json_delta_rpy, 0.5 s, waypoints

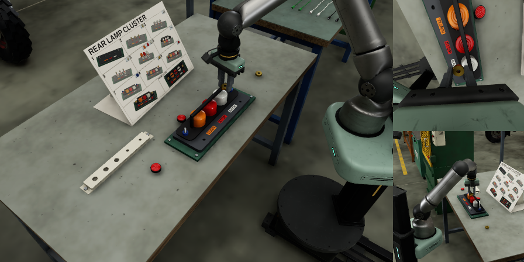R 525 -27 137, 0 0 -100, 73 -68 0, 27. Base. Camera 566 834 810, 5 -69 -73, -100 -7 1

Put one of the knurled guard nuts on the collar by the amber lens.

{"arm": {"position": {"x": 76.8, "y": 86.8, "z": 10.9}, "rotation": {"roll": -0.1, "pitch": -0.2, "yaw": 39.0}, "grip": 0.15}, "base": {"forward": -0.2, "left": 0.1, "turn_left": 0.0}}
